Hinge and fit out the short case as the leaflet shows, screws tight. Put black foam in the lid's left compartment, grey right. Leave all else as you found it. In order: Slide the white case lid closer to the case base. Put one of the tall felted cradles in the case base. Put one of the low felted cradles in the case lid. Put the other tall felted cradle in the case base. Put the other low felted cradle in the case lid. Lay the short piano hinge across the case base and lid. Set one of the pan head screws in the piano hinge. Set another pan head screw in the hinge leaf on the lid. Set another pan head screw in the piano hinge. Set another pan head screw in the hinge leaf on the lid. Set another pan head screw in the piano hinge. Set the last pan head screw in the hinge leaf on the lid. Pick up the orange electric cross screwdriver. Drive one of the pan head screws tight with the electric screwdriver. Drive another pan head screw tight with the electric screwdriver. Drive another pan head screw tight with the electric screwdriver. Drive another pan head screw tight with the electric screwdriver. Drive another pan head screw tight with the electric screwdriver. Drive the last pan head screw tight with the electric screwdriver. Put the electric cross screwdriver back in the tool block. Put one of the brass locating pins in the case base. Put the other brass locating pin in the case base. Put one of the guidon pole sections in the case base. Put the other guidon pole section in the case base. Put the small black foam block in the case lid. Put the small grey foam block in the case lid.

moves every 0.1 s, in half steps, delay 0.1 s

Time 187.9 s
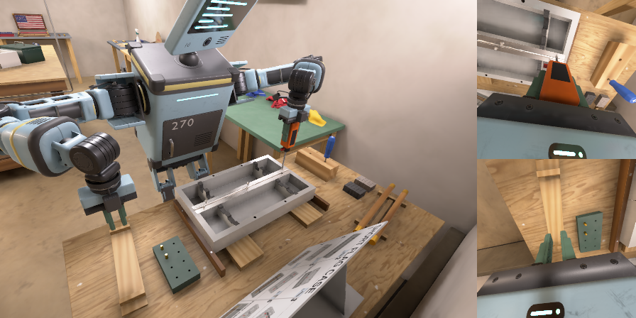C532 R431624356500600500580500560017e357569378 L556604451500600501581499559042e585552522

hold
hold
hold
L502516501
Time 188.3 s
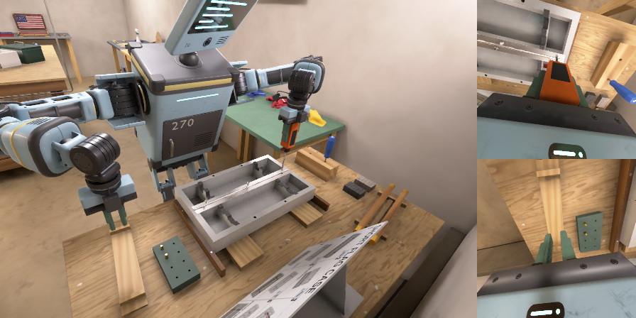C532 R431624356500600500580500560017e357569378 L556605451500600501581500559042e585552522

hold
hold
hold
hold
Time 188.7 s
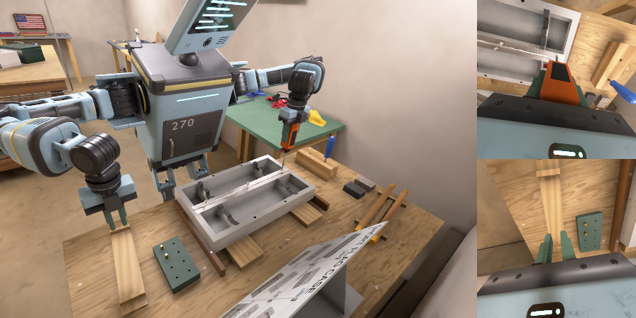C532 R431624356500600500580500560017e357569378 L556605451500600501581500559042e585552522

L502514501
L502516501
L502516501
L503516499
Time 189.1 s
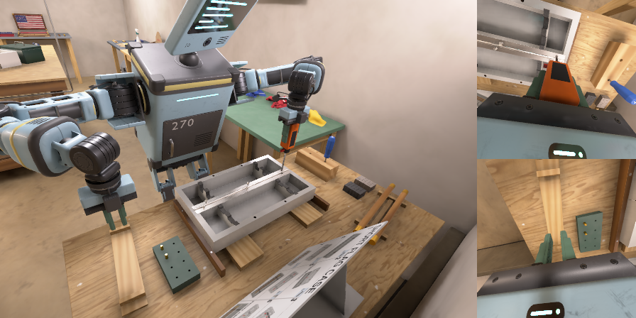C532 R431624356500600500580500560017e357569378 L556606451500600501581500559042e585552522

L503518499
hold
hold
L502516501
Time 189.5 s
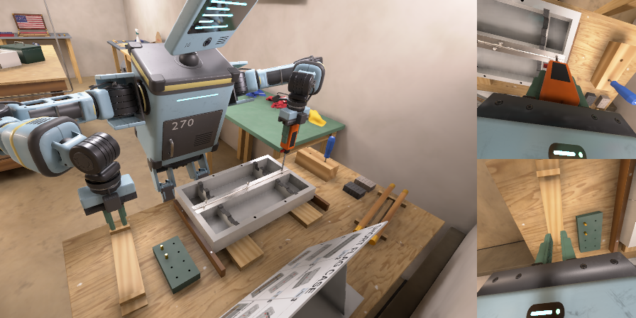C532 R431624356500600500580500560017e357569378 L556606451500600501581499559042e585553522

L502518501
hold
hold
L502518501
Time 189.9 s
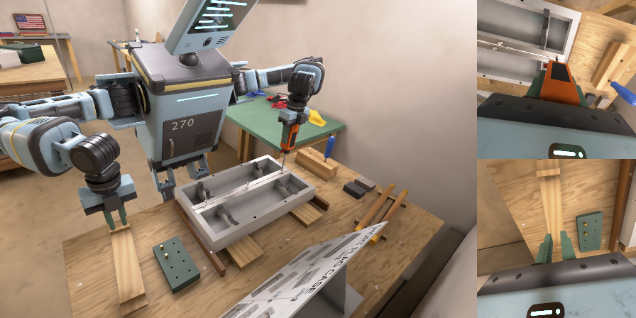C532 R431624356500600500580500560017e357569378 L556606451500600501580499560042e585553522

hold
hold
hold
hold
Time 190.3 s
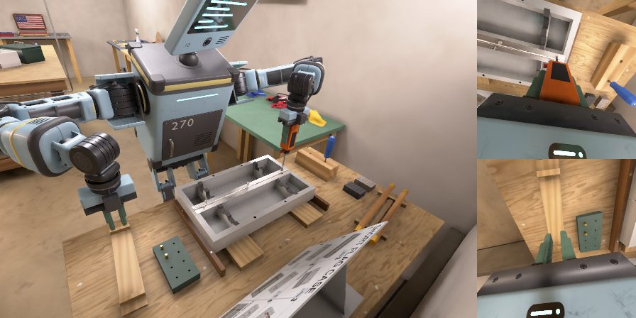C532 R431624356500600500580500560017e357569378 L556606451500600501579499561042e585553522

hold
hold
hold
L502506501500498500500
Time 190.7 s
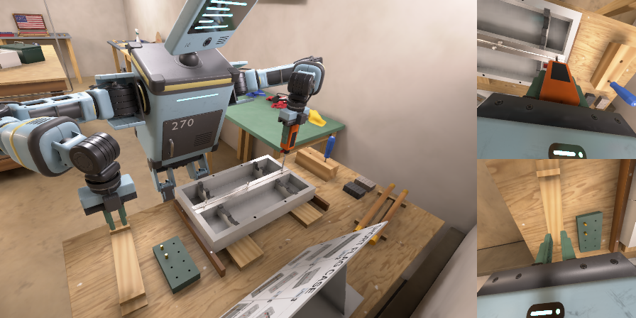C532 R431624356500600500580500560017e357569378 L556606451500600501580499560042e585553522

L502494501500492500500
L502492501
L500492500
hold
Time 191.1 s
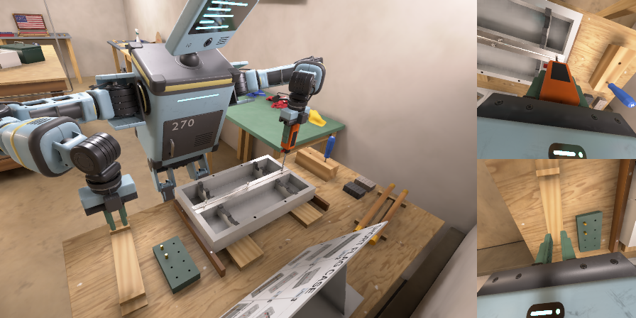C532 R431624356500600500580500560017e357569378 L557606451500600501578500563042e585553522

hold
L499480496
L499464491
L495464475498504499500
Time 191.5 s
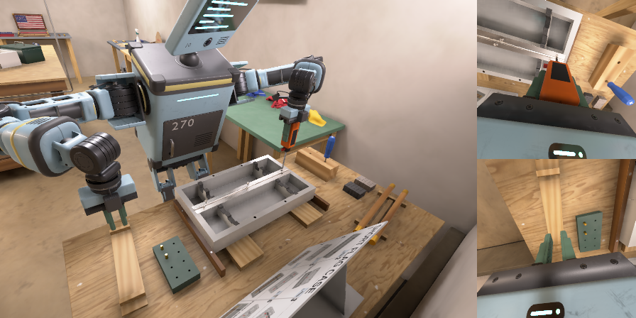C532 R431624356500600500580500560017e357569378 L556602450500600501578499563042e584551521

L493478462498508499500
L495498469
L499514485500502500500
L501514496
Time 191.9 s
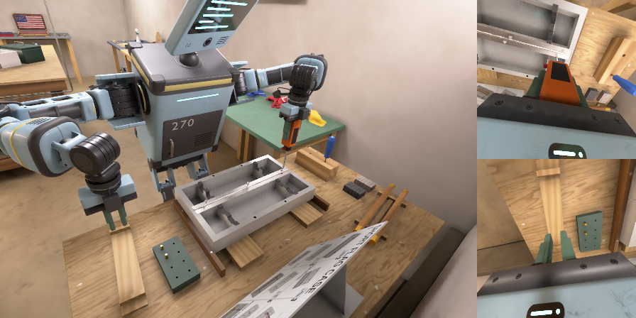C532 R431624355500600500580500560017e357569378 L555601444500600500580500560042e584550516

L500506500
hold
hold
hold
hold
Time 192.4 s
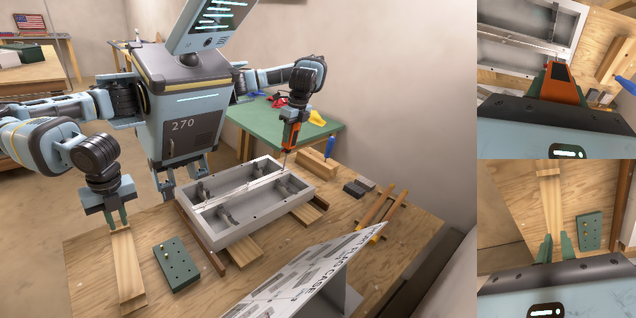C532 R431624355500600500580500560017e357569378 L555602444500600500580500560042e584550516

L497500501
L496502501
L498506499
L498508499
hold
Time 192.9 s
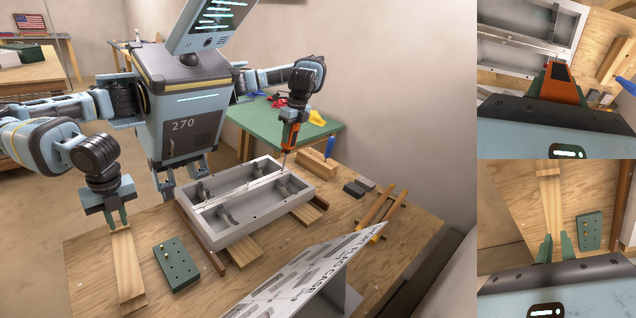C532 R431624356500600500580500560017e357569378 L555603444500600500580500560042e584551515

hold
hold
L500502500
L500506500
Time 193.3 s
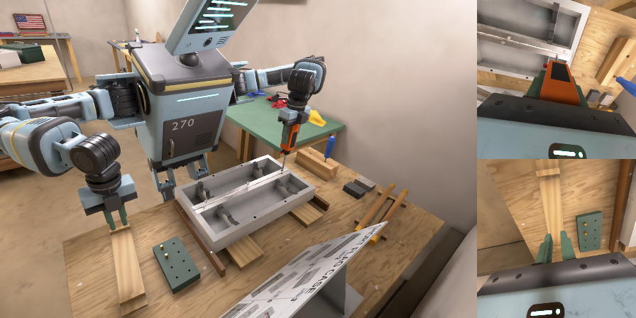C532 R431624356500600500580500560017e357569378 L555603444500600500580500560042e584551515

L502510501
L500512500
L500516500
hold
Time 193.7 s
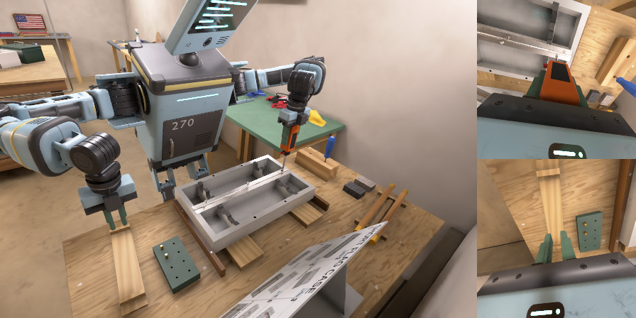C532 R431624356500600500580500560017e357569378 L555604444501600500580499560042e584551515

L500518500
hold
L500518500
hold
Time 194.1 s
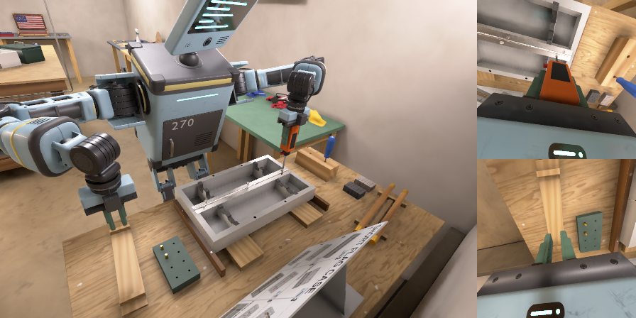C532 R431624356500600500580500560017e357569378 L555604444501600500580499560042e584551515

hold
hold
hold
L500516500
